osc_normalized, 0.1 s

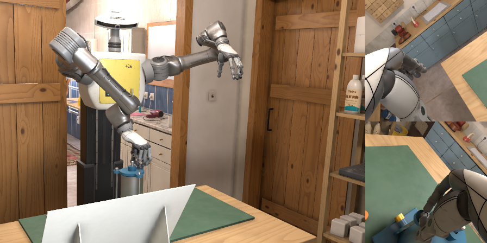R 524 -93 184, 0 0 -100, 89 45 0, 2, tips 18 38 122, 19 63 123, 7 49 68, -12 47 60. L 521 340 553, 0 0 -100, -100 0 0, 104, tips 9 10 133, 25 -112 135, 7 -113 135, -11 -113 131. Base. Camera 1878 -829 626, -81 56 -16, 56 83 4

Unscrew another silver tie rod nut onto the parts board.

[0.002, 0.003, -0.001, 0.004, 0.006, -0.297, 0.95, 0.000, 0.000, 0.000, 0.000, 0.000, 0.000, 0.000, 0.000, 0.000, 0.000, 0.000, 0.000, 0.000, 0.000, 0.000, 0.000, 0.000, 0.000, -1.00, 0.000, 0.000, 0.000, 0.000, 0.000, 0.000, 0.000, 0.000, 0.000, 0.000, 0.000, 0.000, 0.000, 0.000, 0.000]
